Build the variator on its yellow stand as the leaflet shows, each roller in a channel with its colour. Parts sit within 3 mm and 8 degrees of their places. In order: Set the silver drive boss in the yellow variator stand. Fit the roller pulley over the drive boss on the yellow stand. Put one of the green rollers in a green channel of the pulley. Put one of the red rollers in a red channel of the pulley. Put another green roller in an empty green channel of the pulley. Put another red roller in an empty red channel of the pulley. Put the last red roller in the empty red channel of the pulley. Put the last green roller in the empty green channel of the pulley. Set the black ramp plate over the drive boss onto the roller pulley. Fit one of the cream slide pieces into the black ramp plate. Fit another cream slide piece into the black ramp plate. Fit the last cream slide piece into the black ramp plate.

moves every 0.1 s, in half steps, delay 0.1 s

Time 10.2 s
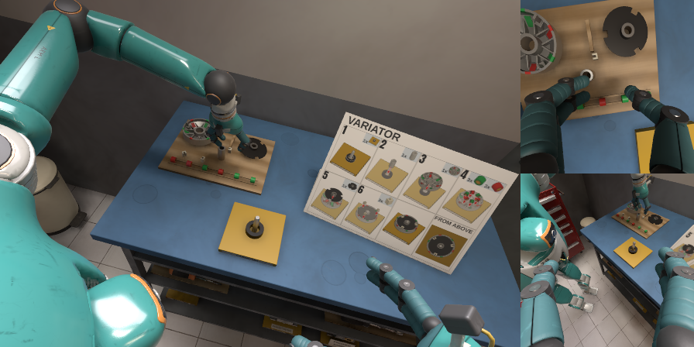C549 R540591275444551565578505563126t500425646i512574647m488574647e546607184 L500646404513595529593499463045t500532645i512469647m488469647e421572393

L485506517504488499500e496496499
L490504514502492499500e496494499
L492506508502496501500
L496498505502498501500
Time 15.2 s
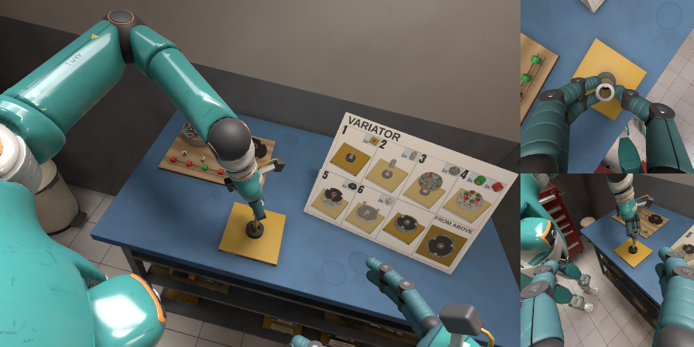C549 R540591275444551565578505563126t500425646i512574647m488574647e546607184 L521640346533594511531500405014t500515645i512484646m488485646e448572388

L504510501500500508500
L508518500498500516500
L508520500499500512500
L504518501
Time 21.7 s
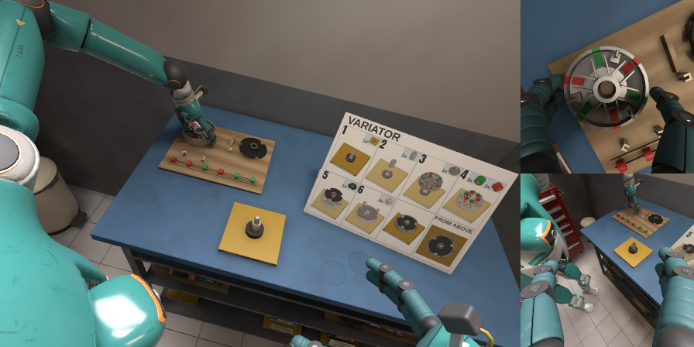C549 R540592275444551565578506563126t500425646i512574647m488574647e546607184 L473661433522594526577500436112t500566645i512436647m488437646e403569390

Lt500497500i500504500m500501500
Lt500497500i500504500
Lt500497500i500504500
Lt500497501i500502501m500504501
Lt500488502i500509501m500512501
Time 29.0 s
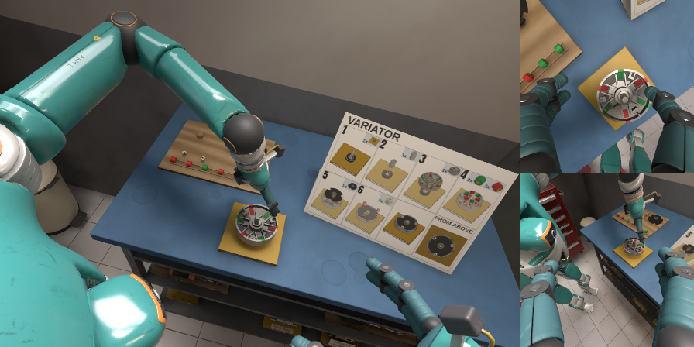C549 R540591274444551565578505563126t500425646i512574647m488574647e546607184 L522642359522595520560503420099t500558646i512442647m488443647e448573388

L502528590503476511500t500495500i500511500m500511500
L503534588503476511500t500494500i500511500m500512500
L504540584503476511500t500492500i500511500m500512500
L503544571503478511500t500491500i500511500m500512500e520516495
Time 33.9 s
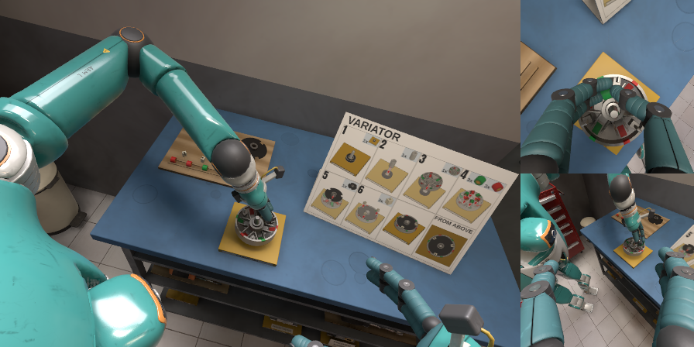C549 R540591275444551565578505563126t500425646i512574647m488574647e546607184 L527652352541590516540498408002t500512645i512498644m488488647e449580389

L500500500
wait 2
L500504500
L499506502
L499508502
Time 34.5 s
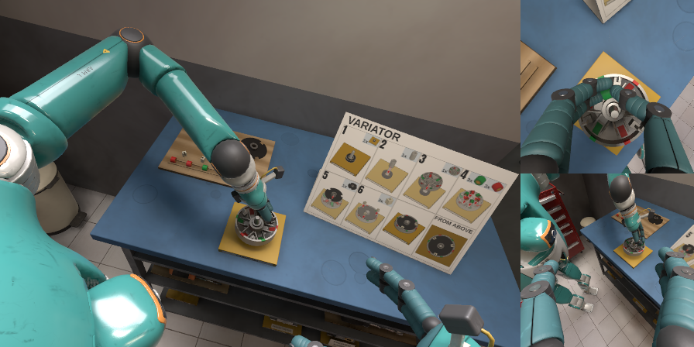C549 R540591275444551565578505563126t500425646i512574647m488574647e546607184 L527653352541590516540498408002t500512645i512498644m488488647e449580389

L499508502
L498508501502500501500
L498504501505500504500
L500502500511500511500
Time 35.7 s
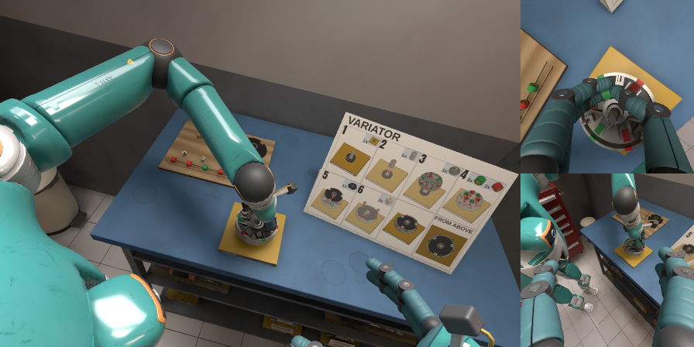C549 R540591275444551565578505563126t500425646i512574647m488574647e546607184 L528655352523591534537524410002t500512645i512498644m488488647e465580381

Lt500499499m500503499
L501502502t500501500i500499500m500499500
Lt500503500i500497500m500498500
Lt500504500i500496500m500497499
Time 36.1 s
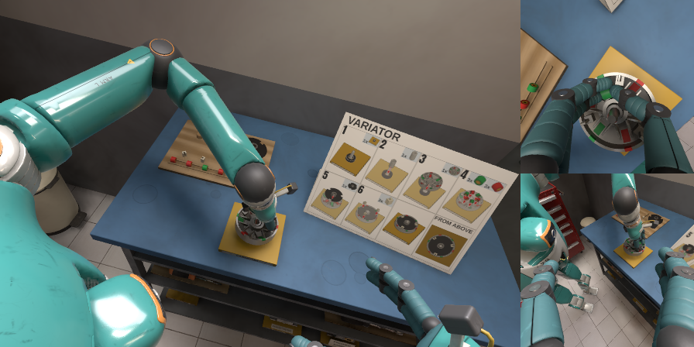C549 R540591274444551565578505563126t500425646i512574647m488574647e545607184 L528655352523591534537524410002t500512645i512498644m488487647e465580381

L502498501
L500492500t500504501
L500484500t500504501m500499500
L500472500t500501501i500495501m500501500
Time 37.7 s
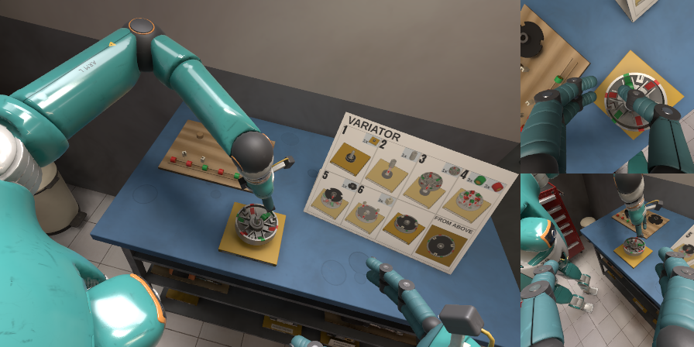C549 R540591275444551565578505563126t500425646i512574647m488574647e545607184 L523643359519592534545522414028t500523646i512479647m488478646e457573385

L466508549498482501500e458492515
L455512564496476501500
L443514580493470502500
L437520586491468502500
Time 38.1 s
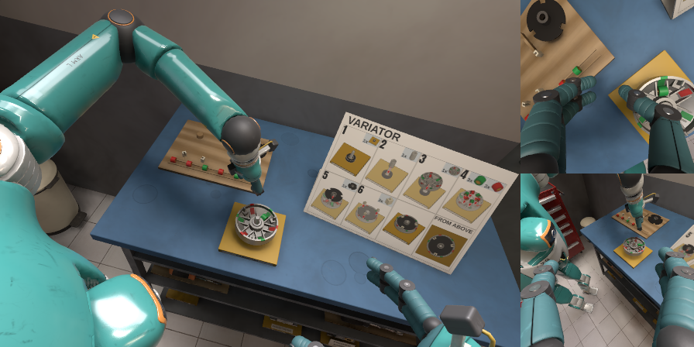C549 R540591274444551565578505563126t500425646i512574647m488574647e545607184 L513645372513593534559520421029t500524646i512478647m488478646e447572389

L438524589493466502500
L442530583493466502500
L448534575493470502500
L463548552496480501500
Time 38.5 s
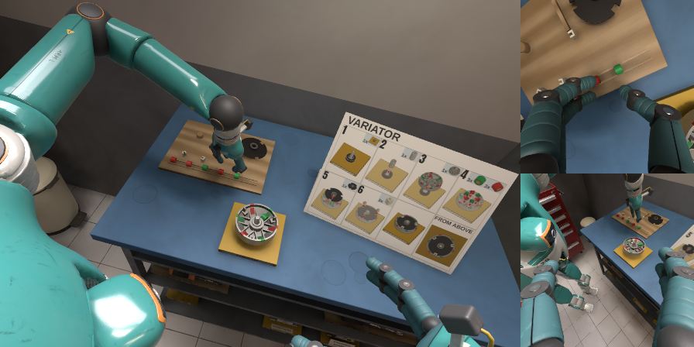C549 R540591275444551565578505563126t500425646i512574647m488574647e545607184 L499651390504595530576517438029t500524646i512478647m488478646e431573392

L483558524e499512502
L494542507e506512502
L502516501500500500500e504506501
hold
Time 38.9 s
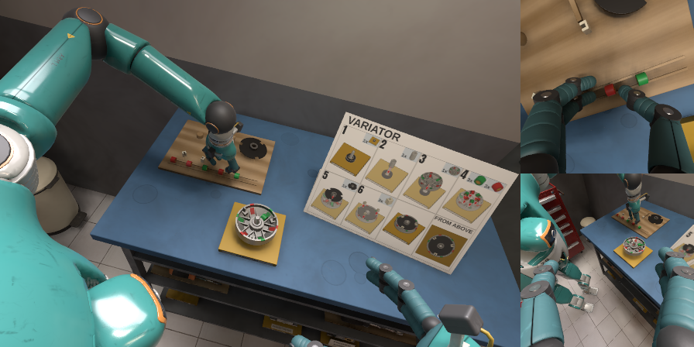C549 R540591275444551565578505563126t500425646i512574647m488574647e546607184 L496660396502596529580516442029t500524646i512478647m488478646e428575393

L500500500
hold
hold
L502512499t500495500i500505500m500504500
L502522499
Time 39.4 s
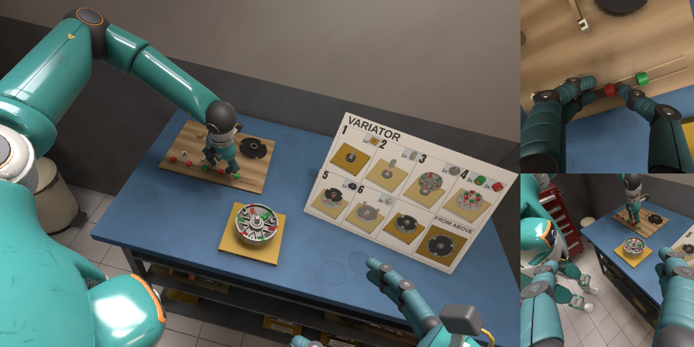C549 R540591275444551565578505563126t500425646i512574647m488574647e546607184 L496661396502596529580516442029t500524646i512478647m488478646e428575393

L502520499t500495500i500505500m500504500
L502510501t500495500i500505500m500504500
L500504500t500495500i500505500m500504500
Lt500495500i500505500m500504500
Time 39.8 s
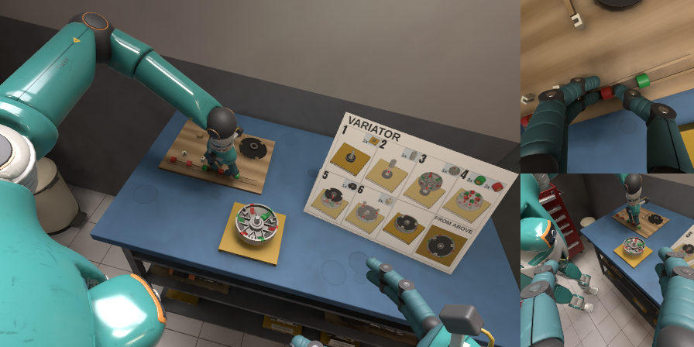C549 R540591275444551565578505563126t500425646i512574647m488574647e546607184 L496664396502596529580516442017t500517646i512484647m488482646e430577393

Lt500495500i500505500m500504500
Lt500495500i500505500m500504500
Lt500495500i500505500m500504500
Lt500500499i500505500m500499500
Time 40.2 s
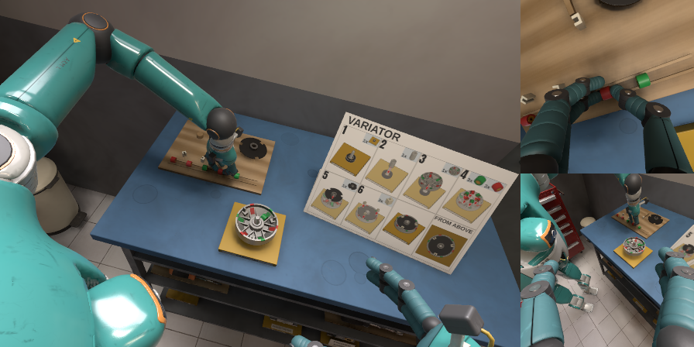C549 R540591275444551565578505563126t500425646i512574647m488574647e546607184 L496664395502596529580516442008t500512646i512489647m488486647e430577393

Lt500501500i500505500
Lt500497499i500501499m500502499
Lt500493498i500502498m500506498
Lt500490497i500504498m500508498
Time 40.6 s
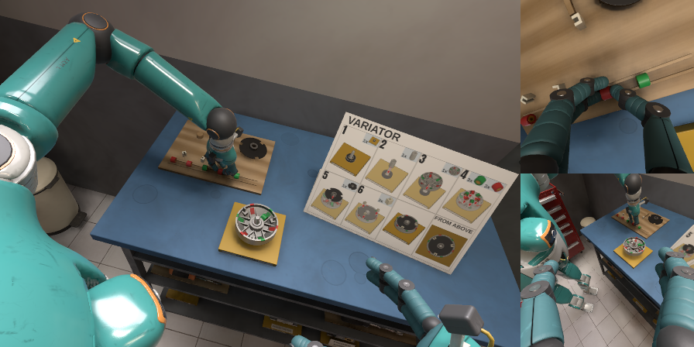C549 R540591275444551565578505563126t500425646i512574647m488574647e546607184 L496664395502596529580516442005t500512646i512494646m488485647e430577393

Lt500491496i500504498m500509497
hold
Lt500493497m500510497
hold
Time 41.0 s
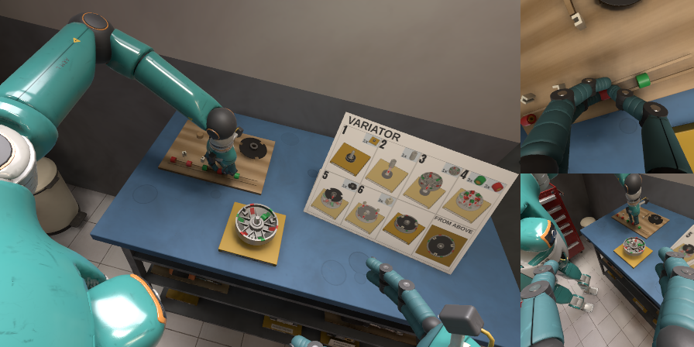C549 R540591275444551565578505563126t500425646i512574647m488574647e546607184 L496664395502596529580516442001t500508645i512497644m488485647e430577393

hold
L500496500
L500490500
L504462493501498498500
L512436480503494497500
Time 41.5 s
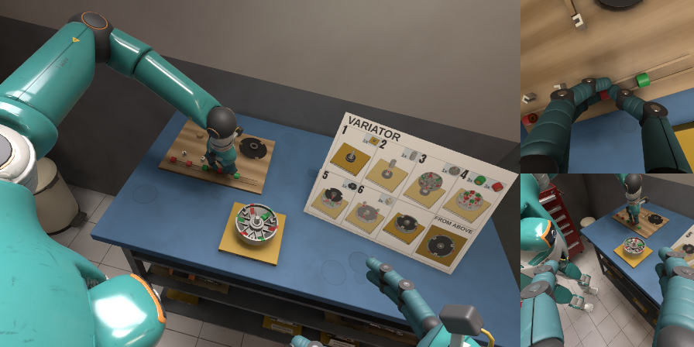C549 R540591275444551565578505563126t500425646i512574647m488574647e546607184 L496663395502596529580516442001t500509645i512497644m488485647e429577393

L525432453505484491500
L539444426506476487500
L549452414508472486500e568492488
L552460411508470486500t500494498m500511496e581494483
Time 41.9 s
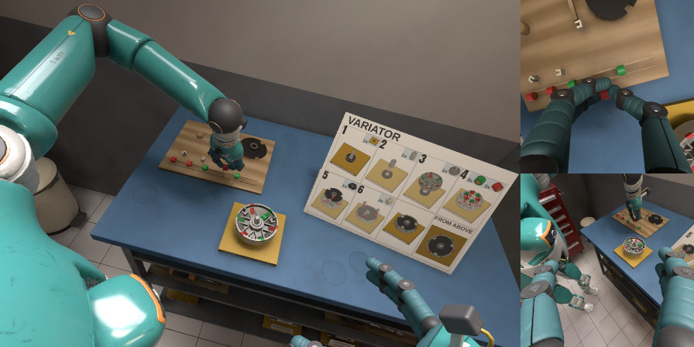C549 R540591275444551565578505563126t500425646i512574647m488574647e546607184 L501650386505594533587512452001t500509645i512497644m488485647e433573392

L550472410506470485500e587500476
L548484409506472485500
L549492412507472483500
L545512419506472485500
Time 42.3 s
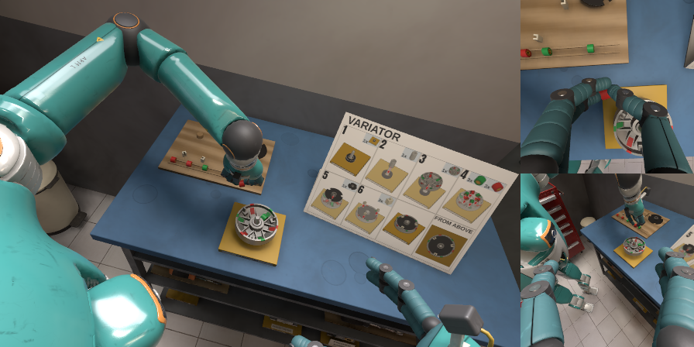C549 R540591275444551565578505563126t500425646i512574647m488574647e546607184 L513643366508592540596504472001t500509645i512497644m488485647e452573387

L532534445503482490500
L515552475
L504542493
L498520499
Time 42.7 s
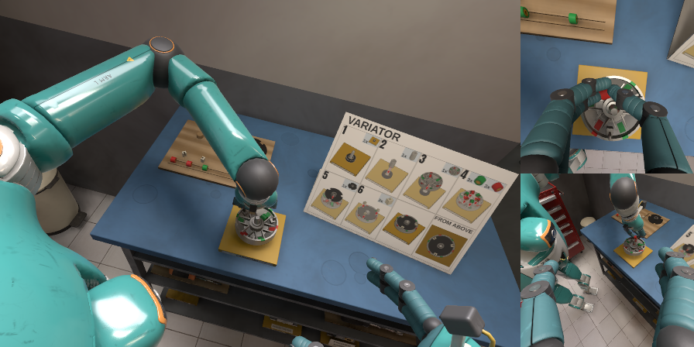C549 R540591274444551565578505563126t500425646i512574647m488574647e546607184 L520650354508590544599498485001t500509645i512497644m488485647e466580380

hold
hold
hold
hold
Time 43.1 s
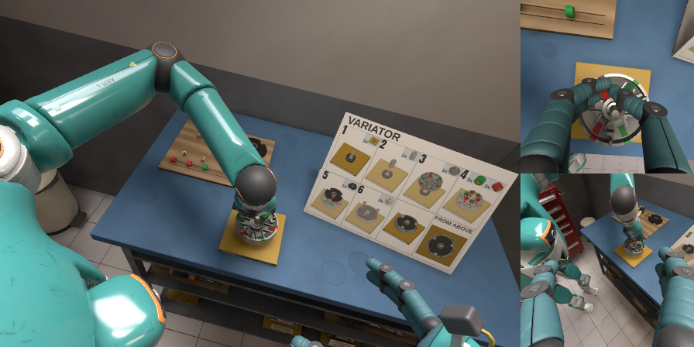C549 R540591274444551565578505563126t500425646i512574647m488574647e546607184 L520652354509590543599498485001t500509645i512497644m488485647e466581380

L500500500
hold
L502502501
L504504501
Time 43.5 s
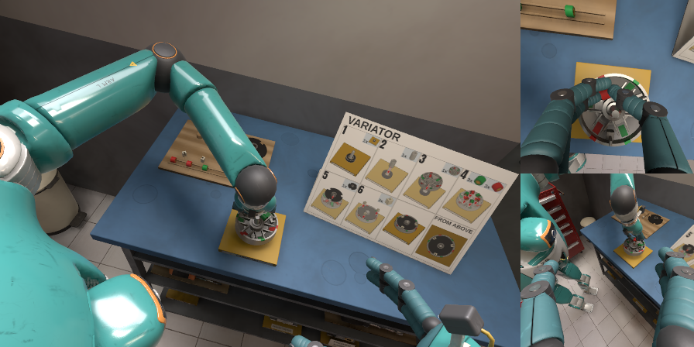C549 R540591274444551565578505563126t500425646i512574647m488574647e546607184 L520652354509590543599498485001t500509645i512497644m488485647e466581380

L504508501
L502510501499500504500
L500508500499500510500
L498504499498502514500
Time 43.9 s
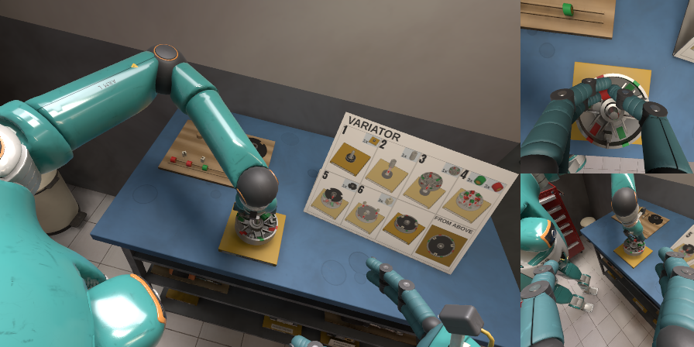C549 R540591275444551565578505563126t500425646i512574647m488574647e546607184 L521654354507590543599499485001t500509645i512497644m488485647e467582380

L502502501495502517500
L505502504496500524500
L507504504494500528500
L510506503494500528500
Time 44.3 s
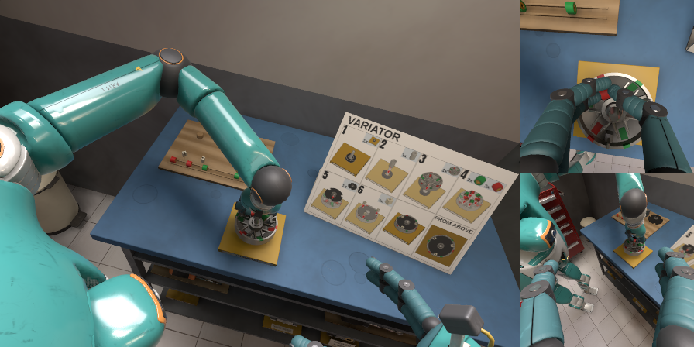C549 R540591275444551565578505563126t500425646i512574647m488574647e546607184 L521654354495591540598512484001t500509645i512497644m488485647e470582378

L506504502498500516500
hold
L500500500500500500500
hold
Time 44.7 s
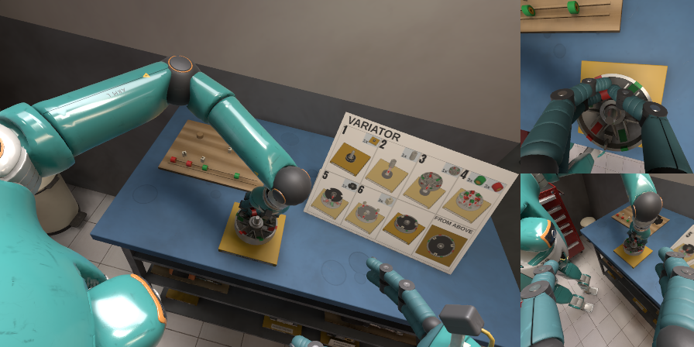C549 R540591275444551565578505563126t500425646i512574647m488574647e546607184 L522655354483591538596524484001t500509645i512497644m488485647e474584375

L500500500
Lt500495498m500508497
L499500502t500498499m500503499
Lt500501500i500499500m500499500
Lt500502500i500497500m500498500
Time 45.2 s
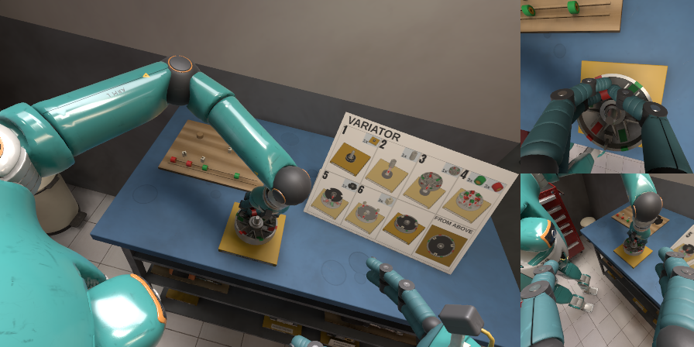C549 R540591275444551565578505563126t500425646i512574647m488574647e546607184 L522655354483591538596524484001t500509646i512497644m488485647e474584375

L499500502t500504500i500496500m500497500
L499498502t500504500i500495501m500496500
Lt500504500i500495501m500495500
L500492500t500504500
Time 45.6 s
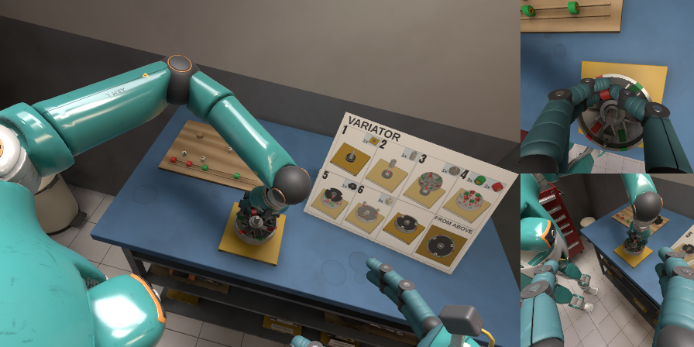C549 R540591274444551565578505563126t500425646i512574647m488574647e546607184 L522655354483591538596524484005t500512645i512495644m488484647e474583375

L500484500m500494500
L499472502m500495501
L499464502i500499500
L500464500i500496501m500503500
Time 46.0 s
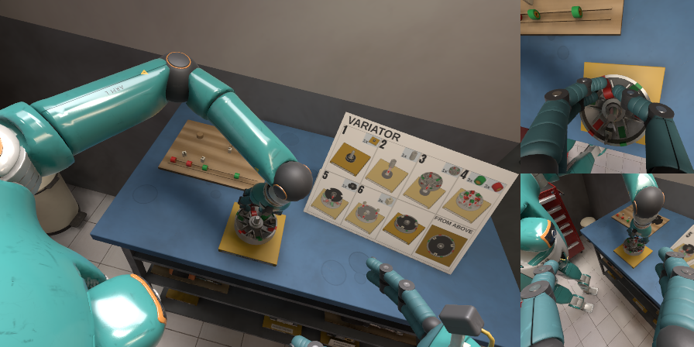C549 R540591275444551565578505563126t500425646i512574647m488574647e546607184 L522652355483591538596524484013t500516645i512492644m488479646e473582375

L500470500i500495502m500506500
L500482500i500495502m500507500
hold
hold
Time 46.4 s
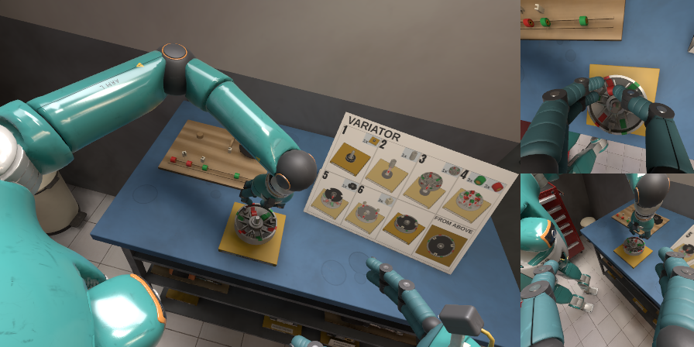C549 R540591274444551565578505563126t500425646i512574647m488574647e546607184 L522645354483591538596524484014t500516645i512487646m488483647e473578375

Li500499500
L499498502t500504500i500495500m500496499e500492500
L491490510499496498500t500508500i500491500m500493499e487486509
L477484523497492495500i500492500m500493500
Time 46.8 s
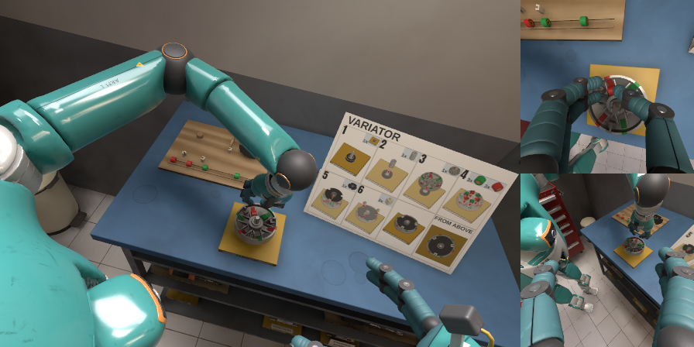C549 R540591275444551565578505563126t500425646i512574647m488574647e546607184 L521645355483591538596524484014t500516645i512485646m488485647e473578375

L456490546494486490500
L438504566491480487500
L432510573492478485500
L432514573492478485500
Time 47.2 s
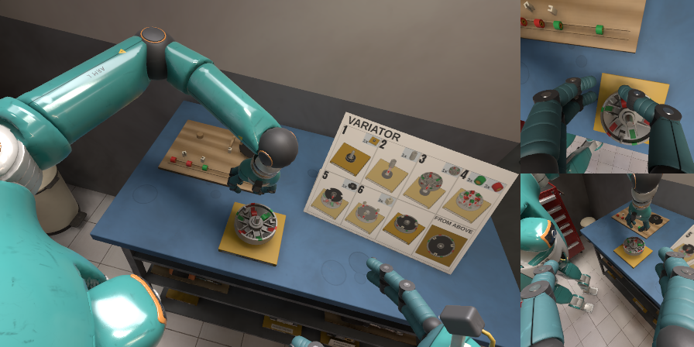C549 R540591274444551565578505563126t500425646i512574647m488574647e546607184 L513643364486594532598517493028t500523645i512478646m488478647e459575384

L435516569491478487500
L435518569491478487500
L436522567492478485500
L436524567492478485500
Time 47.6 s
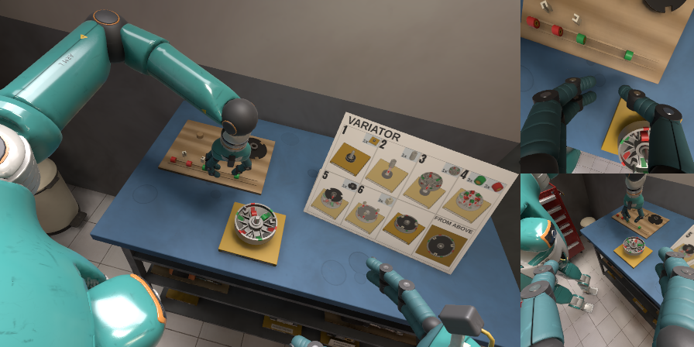C549 R540591274444551565578505563126t500425646i512574647m488574647e546607184 L498647379492597524599506509029t500524645i512477646m488478647e436574392

L441528565493478488500
L450534555493480488500
L468548535494488492500e463498498
L486554515e496506501
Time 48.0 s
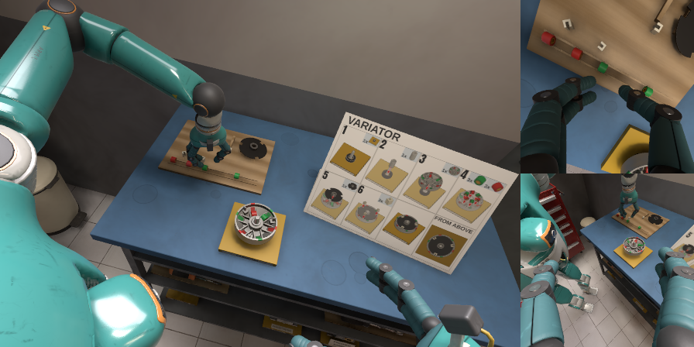C549 R540591275444551565578505563126t500425646i512574647m488574647e546607184 L485653393499598518597496525029t500524645i512477646m488478647e417572393

L497538503
L500514500
hold
hold
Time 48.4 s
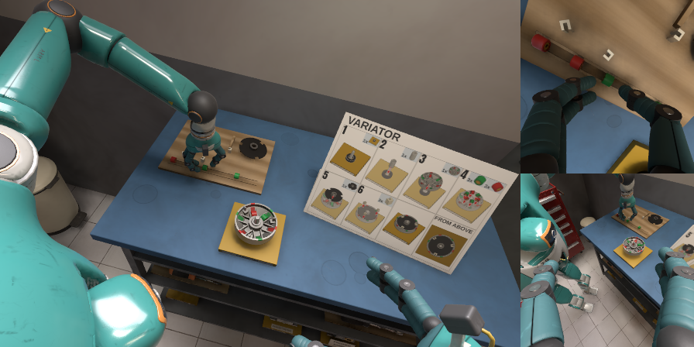C549 R540591275444551565578505563126t500425646i512574647m488574647e546607184 L483661395500598517596496527029t500524645i512477646m488478647e416574393

L500502500
hold
L500500500
hold
L502506501500498500500t500495500i500505500m500506500
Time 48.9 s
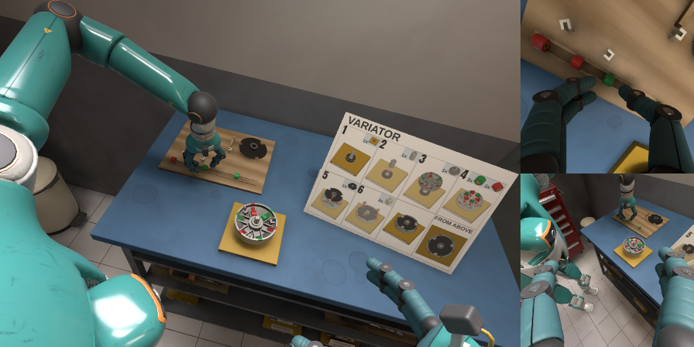C549 R540591275444551565578505563126t500425646i512574647m488574647e546607184 L483662395500598517596496527029t500524645i512477646m488478647e416574393

L504518501
L502520501500498500500
L502512501t500495500i500505500m500506500
L502506501t500495500i500505500m500506500
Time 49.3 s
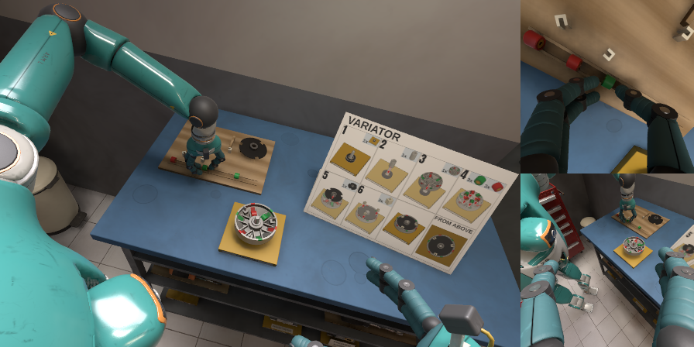C549 R540591275444551565578505563126t500425646i512574647m488574647e546607184 L483665395499598518596496528019t500519645i512482646m488483647e418575393

Li500505500m500506500
Lt500495500i500505500m500506500
Lt500495500i500505500m500506500
Lt500495500i500505500m500506500
